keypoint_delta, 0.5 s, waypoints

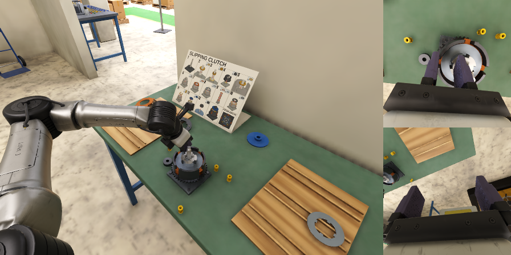R 320 176 109, 0 100 0, 51 0 -86, 94. L -30 472 462, 28 90 33, 71 3 -71, 29. Base. Camera 613, 0 65 76, 100 0 0

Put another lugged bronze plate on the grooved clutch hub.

L490463520508501493493500508 B500500500
